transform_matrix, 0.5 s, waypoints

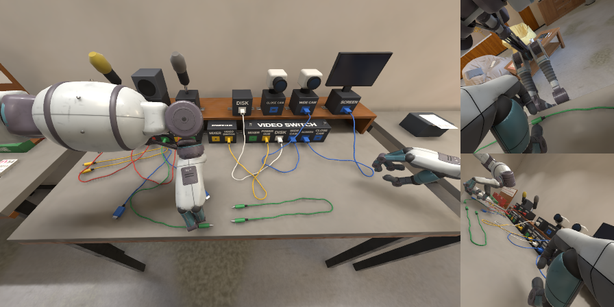R 566 -503 65, 30 40 -87, 52 70 50, 9, tips 24 37 133, 26 79 135, 9 54 93. L 444 100 54, 1 0 -100, 97 23 1, 12, tips 24 -36 133, 26 -81 136, 8 -55 93. Base. Head 0 45. Camera 248 -1 479, 71 0 -71, 0 -100 0
right matrix: -0.802 0.517 0.300 0.566 0.598 0.696 0.398 -0.503 -0.003 0.499 -0.867 0.065; gripper: 0.009; thumb: 0.024 0.037 0.133; index: 0.026 0.079 0.135; middle: 0.009 0.054 0.093
left matrix: -0.226 0.974 0.012 0.444 0.974 0.226 -0.003 0.100 -0.006 0.011 -1.000 0.054; gripper: 0.012; thumb: 0.024 -0.036 0.133; index: 0.026 -0.081 0.136; middle: 0.008 -0.055 0.093
base: 0.000 0.000 0.000
head: 0.000 0.785

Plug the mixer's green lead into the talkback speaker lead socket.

right matrix: -0.802 0.517 0.301 0.566 0.598 0.695 0.399 -0.503 -0.003 0.499 -0.866 0.065; thumb: 0.024 0.037 0.134
left matrix: -0.188 0.982 0.011 0.414 0.982 0.189 -0.005 0.094 -0.007 0.010 -1.000 -0.005; index: 0.026 -0.081 0.135
